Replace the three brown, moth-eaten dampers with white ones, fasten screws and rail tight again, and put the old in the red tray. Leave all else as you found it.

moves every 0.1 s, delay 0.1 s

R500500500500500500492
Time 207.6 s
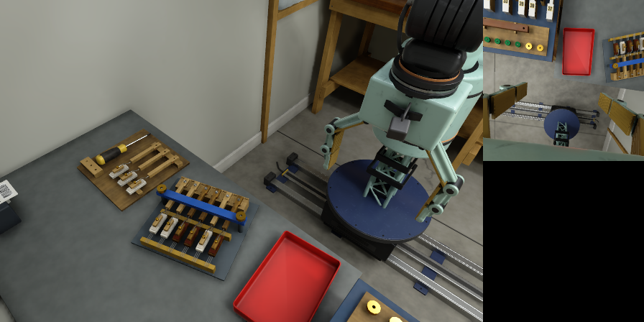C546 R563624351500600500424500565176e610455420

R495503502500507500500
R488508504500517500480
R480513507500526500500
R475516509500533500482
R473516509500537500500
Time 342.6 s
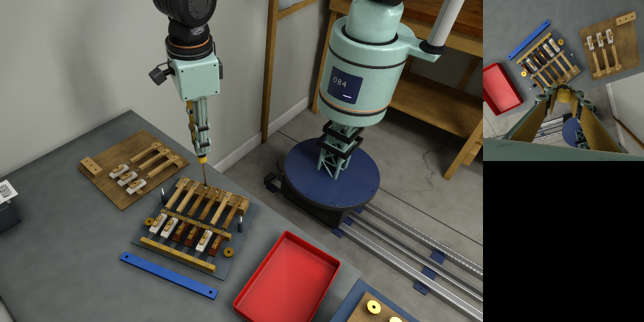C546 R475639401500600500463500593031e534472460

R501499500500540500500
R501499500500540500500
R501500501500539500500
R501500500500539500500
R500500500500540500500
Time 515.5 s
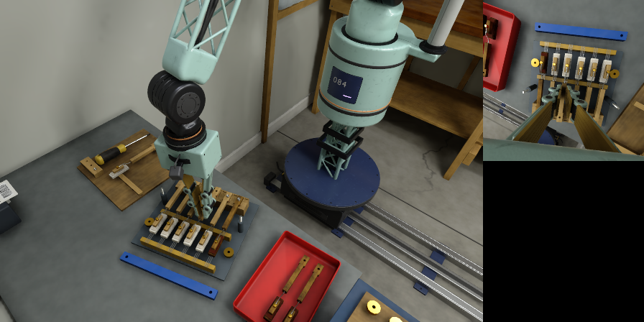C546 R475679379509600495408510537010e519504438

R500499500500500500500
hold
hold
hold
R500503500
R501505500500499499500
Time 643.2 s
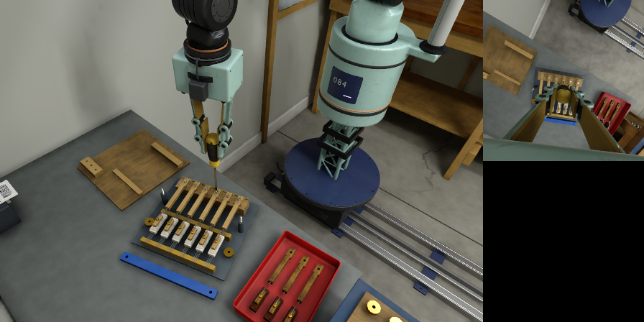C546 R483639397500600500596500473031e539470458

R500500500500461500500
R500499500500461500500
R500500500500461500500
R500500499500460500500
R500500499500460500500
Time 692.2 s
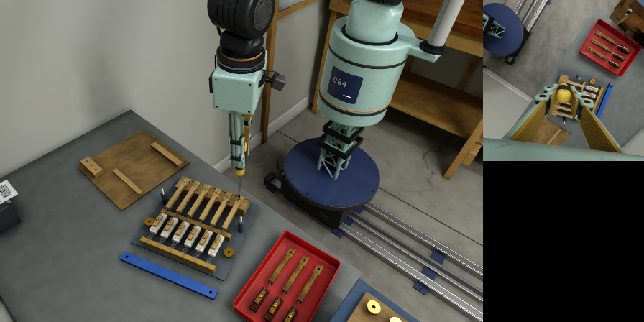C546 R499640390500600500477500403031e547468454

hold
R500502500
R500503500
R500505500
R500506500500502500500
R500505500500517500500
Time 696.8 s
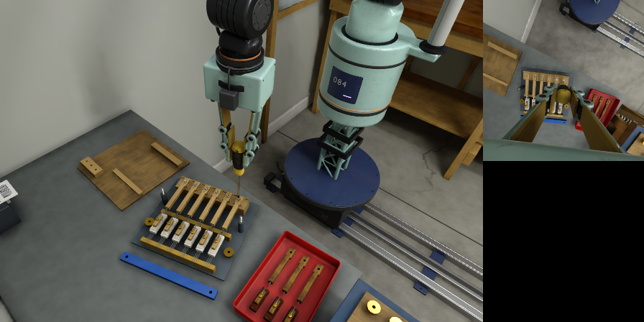C546 R499640391500600500594500467031e547468454

R499500499500460500500
R500500499500461500500
R500500500500461500500
R500499500500461500500
R500500500500461500500
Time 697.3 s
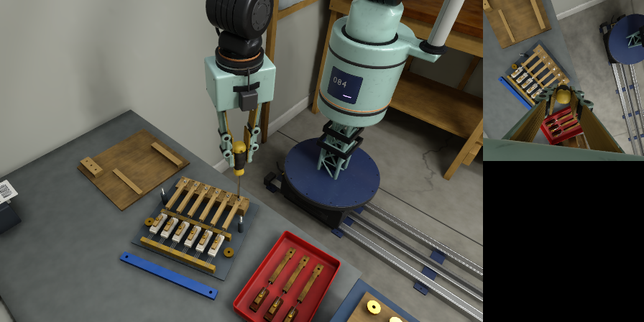C546 R499640391500600500591500542031e547468454

R500500499500460500500
R500500499500460500500
R500500500500460500500
R500500500500461500500
R500500500500460500500
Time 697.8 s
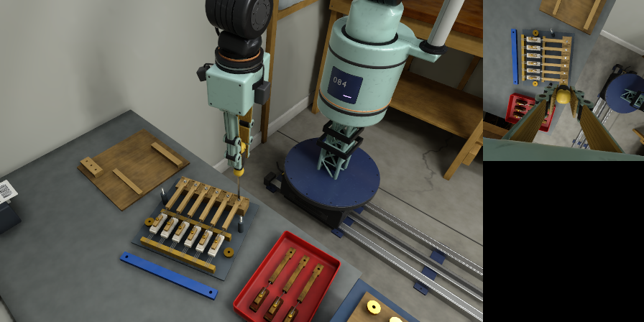C546 R498640390500600500536500593031e547468454

R500499500500460500500
R500500500500460500500
R500500500500461500500
R500500499500461501500
R501499500500460501500
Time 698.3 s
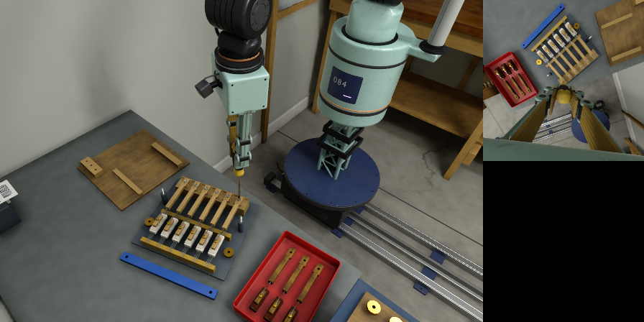C546 R498640390500600500461500592031e547468454

R501499500501460500500
R500500500501460500500
R500500500500460500500
R501500500500461500500
R501500500500461500500
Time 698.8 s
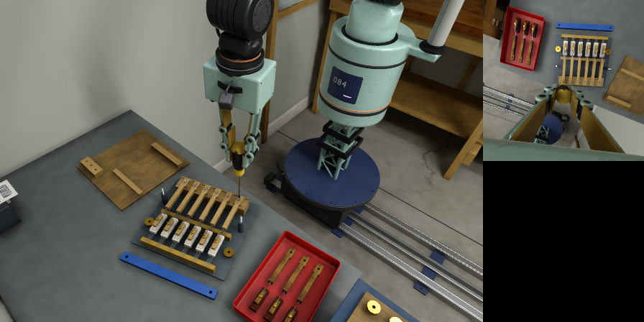C546 R499640390500600500408500538031e547468453

R500500500500460500500
R500499501500460500500
R500500501500460500500
R500500500500460500500
R500500500500460500500
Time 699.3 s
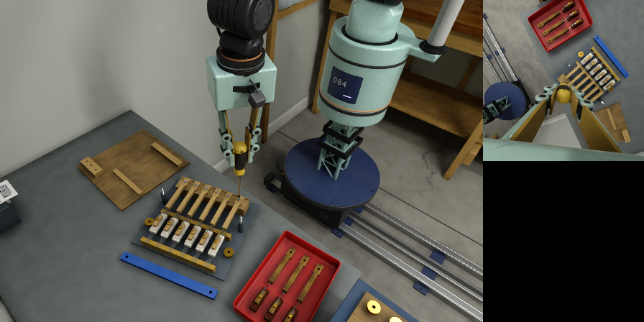C546 R499640390500600500404500471031e547468454

R500499500500460500500
R500500501500460500500
R500500501500461500500
R500500500500464500500
R500499500500479500500
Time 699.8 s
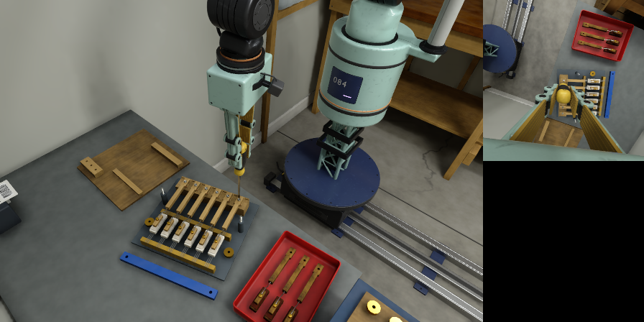C546 R499640391500600500459500409031e547468454

hold
hold
R500500500500500500500
R500501500
R500503499
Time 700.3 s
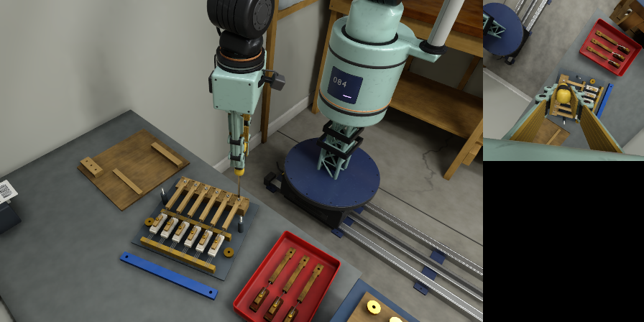C546 R499640391500600500477500403031e547468454

R500506499
R501506500500502500500
R501504500500516500500
R500503500500532500500
R500502500500539500500
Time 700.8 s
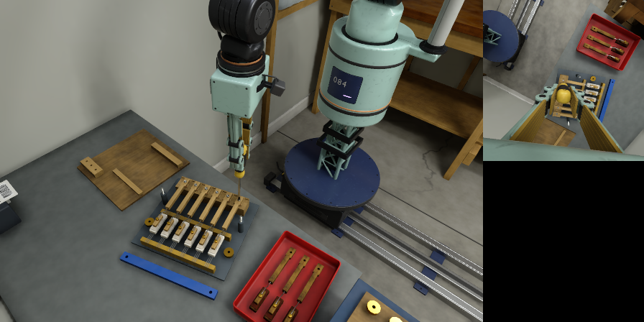C546 R499642390499600500461500408031e547469453

R500502500500539500500
R500502500500539500500
R499502500500540499500
R500502500500540499500
R500502500499539500500
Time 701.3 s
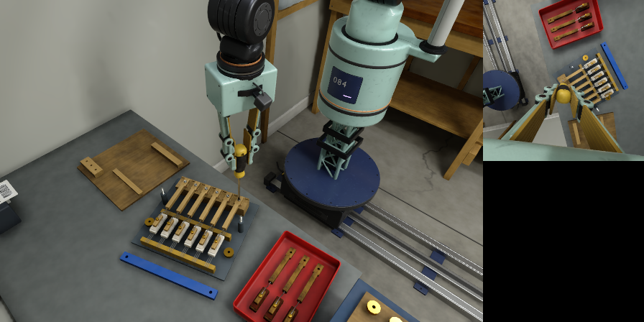C546 R499642390500600500408500460031e547469453

R500502500500540500500
R500502500500540500500
R500502500499540499500
R500502500499533500500
R500502500499518499500
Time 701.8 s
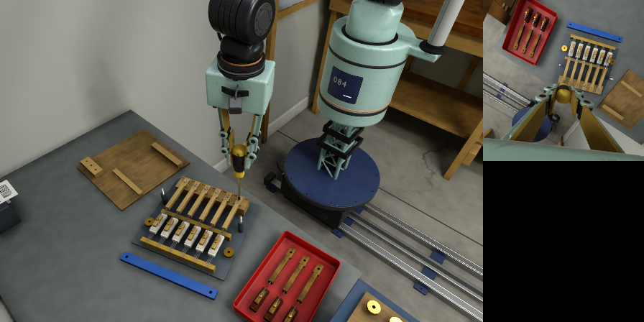C546 R499642390499600500403499526031e547469452

hold
R500502500
hold
R500502500500500500500
R500501500500496500500
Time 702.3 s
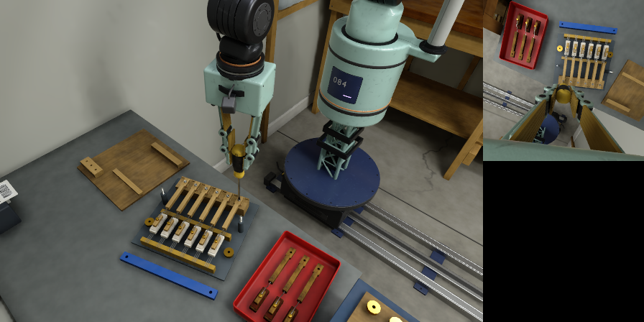C546 R499642390500600500408500540031e547469452

R500499500499494500500
R500496500499496499500
R500494500
R500496500500500500500
hold
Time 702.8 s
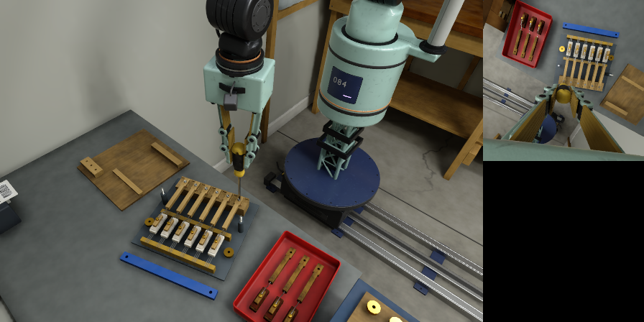C546 R499640390500600500406500534031e547468453

hold
R500490500
R497481503501501500500
R486476513502503499500
R472480523502504499500
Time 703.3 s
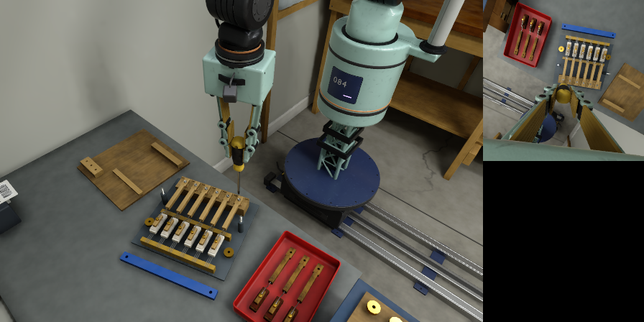C546 R498635391500600501407499536031e548466455

R462488532503505498500
R456496537503505499500
R453501538503505499500
R453501539503505500500
R454501539504504500500
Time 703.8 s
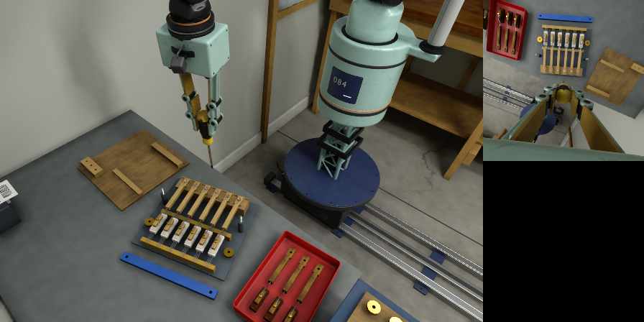C546 R475630410504600504410502544031e537466465

R454500539504504500500
R453500539504505501500
R453501540503505501500
R454500539503504500500
R454500539503504500500
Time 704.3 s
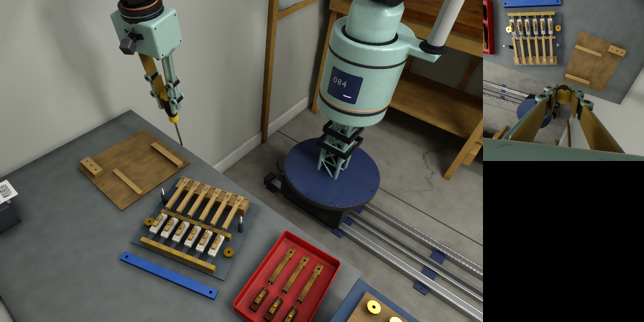C546 R449630431507599508415502552031e521472475

R453501538504505500500
R453500538504505500500
R454501539503504500500
R455503538503504500500
R461517532503505500500
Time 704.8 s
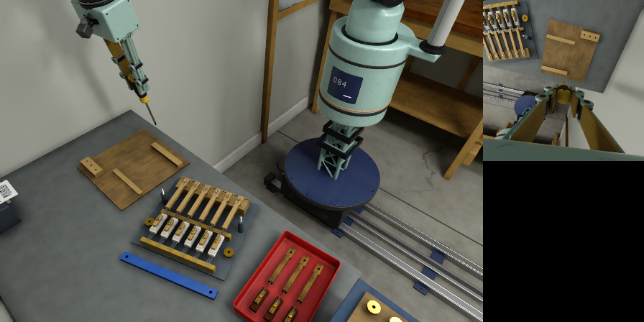C546 R424630453512599512419502559031e504482485

R470532524504506500500
R484540513504504501500
R496538503502502501500
R501529499501501502500
R501521499
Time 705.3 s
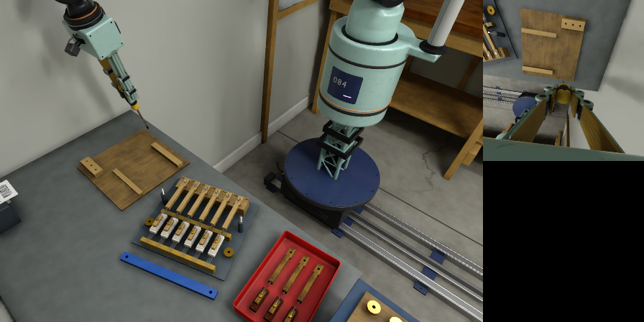C546 R413647461515598515425501566031e490497487

R501509499
hold
R500499499
hold
R500501500
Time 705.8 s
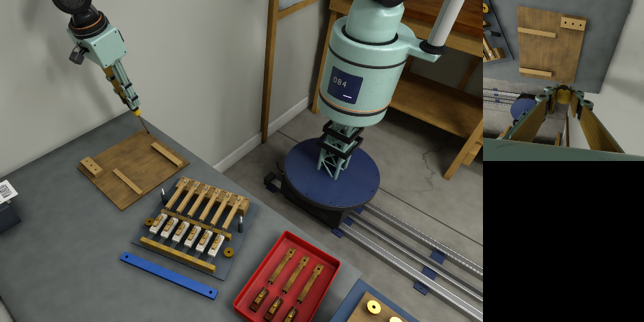C546 R413651461513598515425500566031e489499486

R500504500
R500507500500500500505
R500506500
R500502499
R496502496500501500500
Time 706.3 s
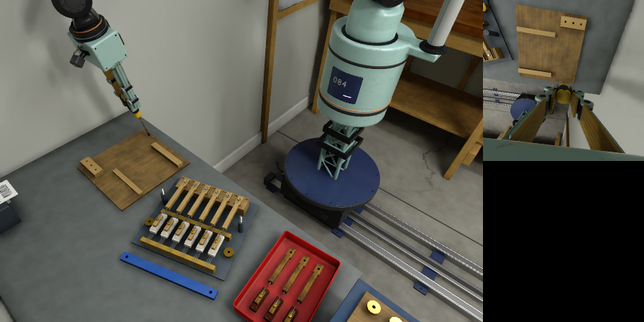C546 R413653461514598515425500566031e488500486

R492503492
R489506489499500501500
R488508487498500503500
R487510485497500503500
R486512485497500503500
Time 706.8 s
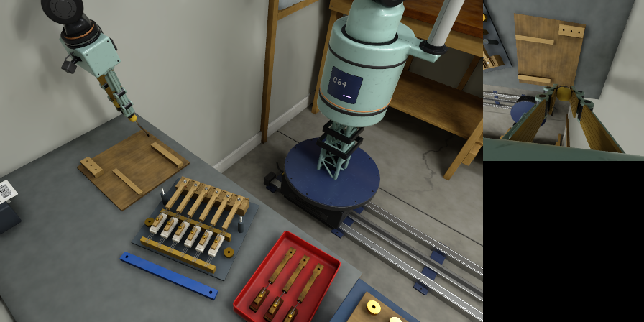C546 R408655456513598515425500566031e486505483

R485515484497500503500
R485518484496500504500
R486520485496500504500
R487521486496500504500
R488523487496500504500
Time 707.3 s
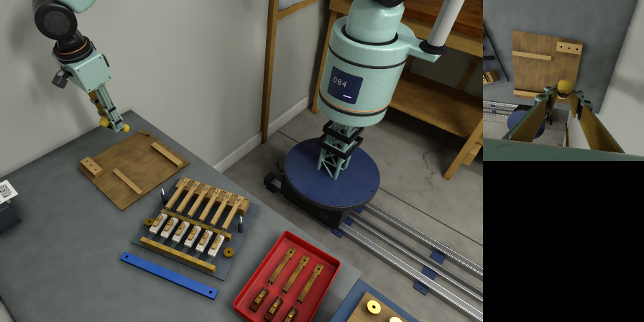C546 R401664447509599510425500566031e482514480

R490524489496500504500
R492524492495500504500
R493526494496500504500
R495525495496500504500
R497523496497500504500
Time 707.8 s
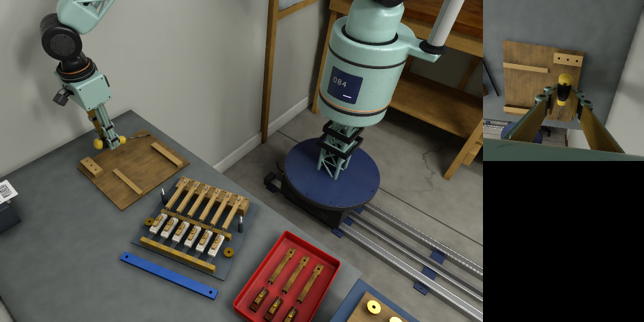C546 R396678442504600505425500567031e479522478

R498522499497500503500
R499520499497500502500
R499517500
R500512500
R500508500499500501500
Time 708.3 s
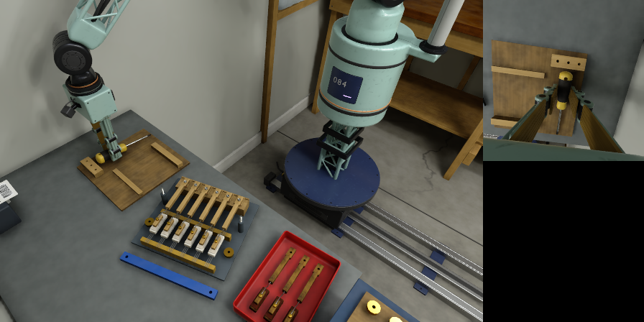C546 R395688441501600501425500566031e476527478

hold
hold
R500502501500500500519
R500501500500500500500
hold
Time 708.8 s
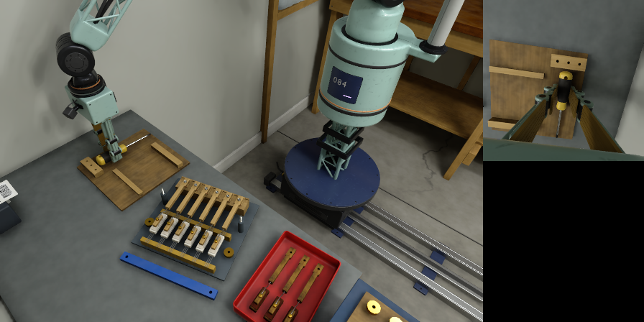C546 R395689441500600500425500566031e476527478

R500501500
hold
hold
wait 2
R500492500
R500482500
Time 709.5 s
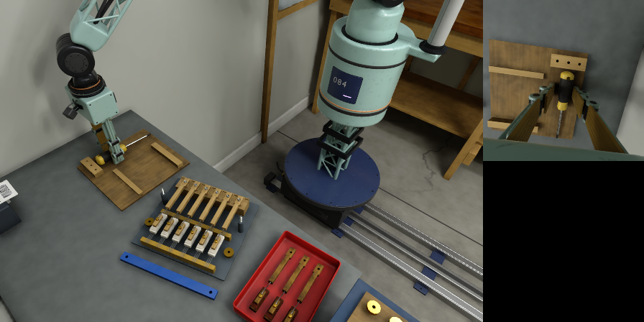C546 R395689441500600500425500566050e476528478

R500472500500497500500
R501468498500492500500
R506463490500484500500
R512463479501477500497
R520476465501475499500
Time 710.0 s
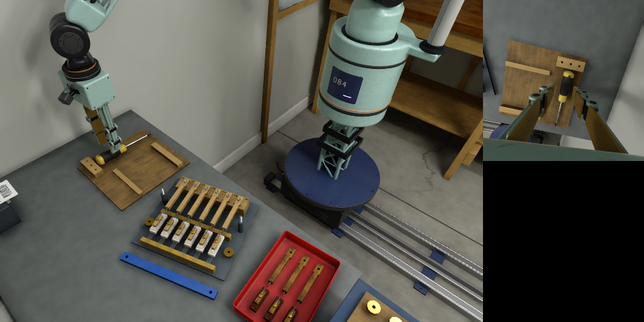C546 R396675439499600499417500556050e481517479

R527492454501477499497
R529501450501478499500
R530501450500478499500
R529500451500478500500
R529501451499478500500
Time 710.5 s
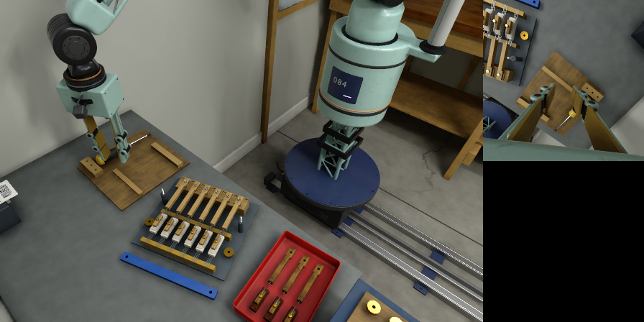C546 R410668416500600501401500514046e491513465

R529500450499478499500
R529501451499478499497
R530501450499478499500
R529500451499478500500
R529500451499478500500
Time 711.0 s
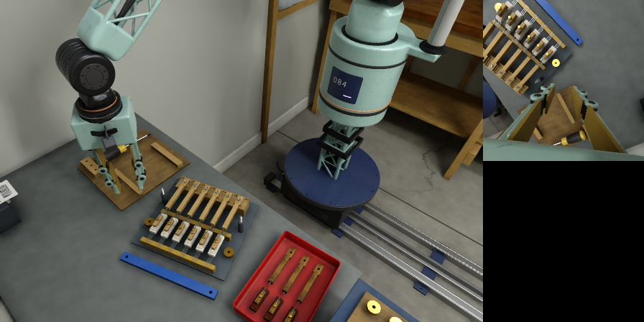C546 R427668389500600501404500471043e501515448

R529499450499478500500
R529500450499478499500
R529501450499478499497
R529501451499478500500
R528501452498478500500
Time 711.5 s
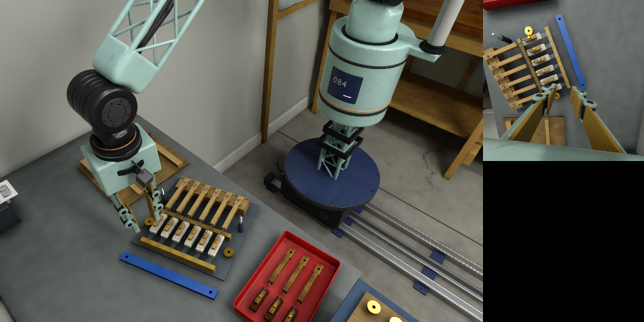C546 R443668361500600501425501434040e512521433

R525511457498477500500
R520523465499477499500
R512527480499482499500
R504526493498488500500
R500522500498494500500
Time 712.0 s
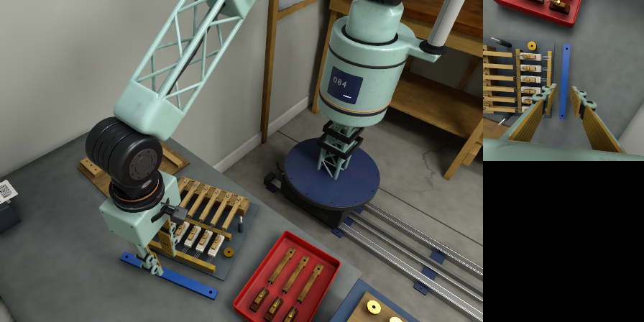C546 R456676341500600502458502409040e519533420

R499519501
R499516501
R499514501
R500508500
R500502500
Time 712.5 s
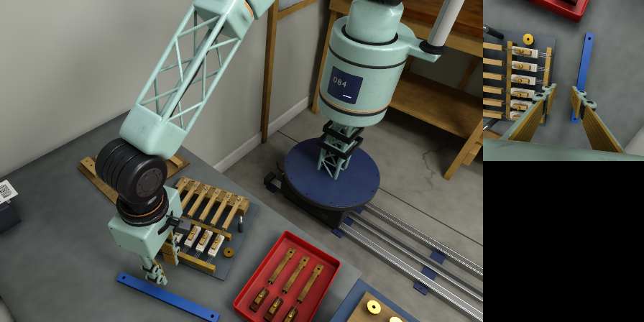C546 R456686341500600501463501407040e518539419

hold
hold
R500493500
R500483500
R500471500
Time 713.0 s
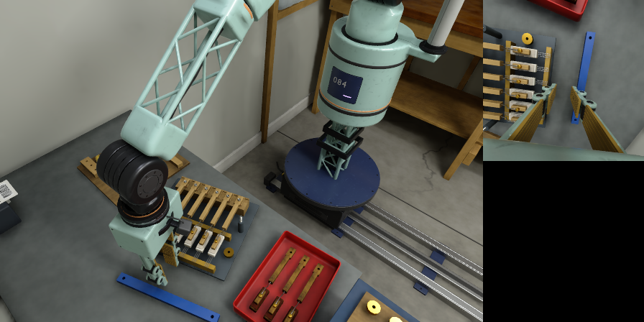C546 R456686341500600500463500407040e518538419

R500465496
R502466482
R504478469
R505505468
R503525476
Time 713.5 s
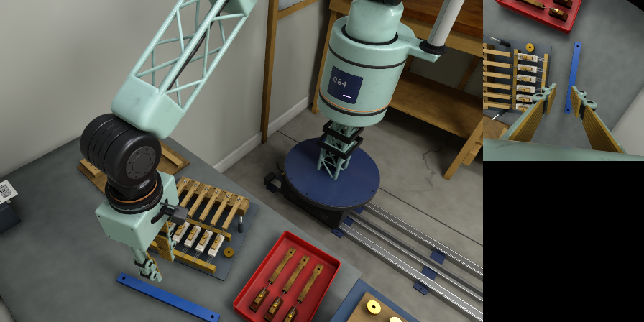C546 R456669334500600500463500407040e521534418

R501530487
R500525495
R500518499
R500518500
R500515500
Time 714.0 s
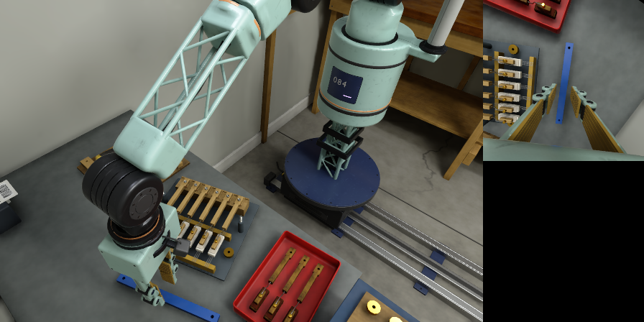C546 R457681327500600501463501407040e521548413

R500512499
R500507500
hold
hold
hold
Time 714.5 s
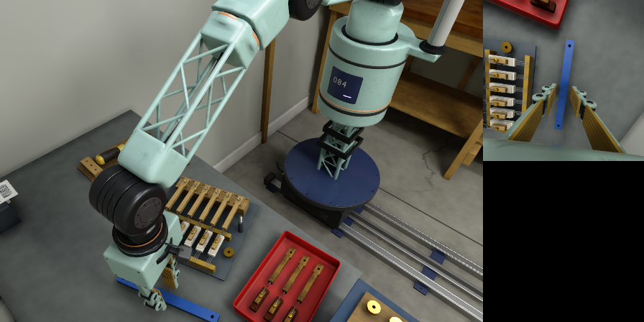C546 R457687327500600500463500407040e520551413

R501505500499499500494
R501510500
R500511500
R500509500
R500505500
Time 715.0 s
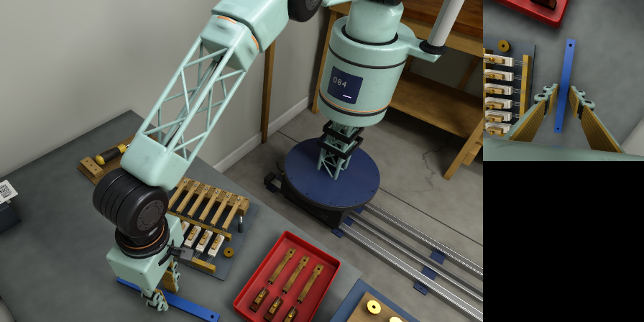C546 R458690327500600499464500407034e520552412

hold
hold
hold
R500500500500500500476
hold
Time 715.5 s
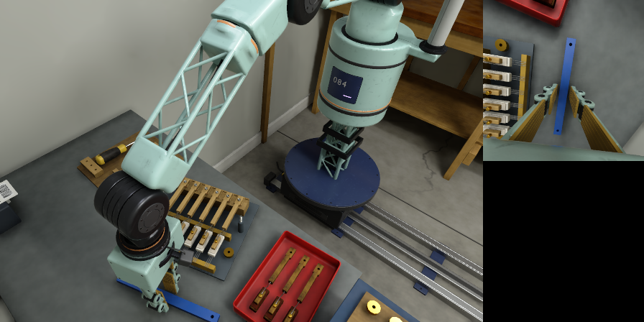C546 R458691327500600499464499407034e520553412

hold
hold
hold
hold
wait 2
R500491500
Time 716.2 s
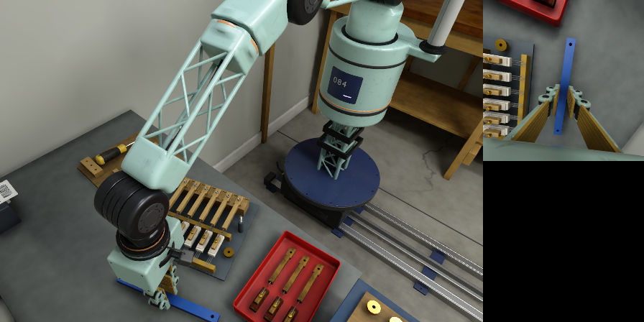C546 R458691327500600499464499407021e520553412

R500482500
R500473500
R500470501
R501462504
R503459509
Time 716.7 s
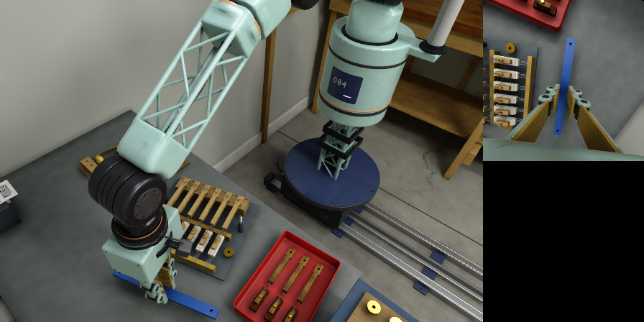C546 R457683327500600499464499407021e521545414

R507468525
R511482541501501499500
R514492551
R516496555
R516499556
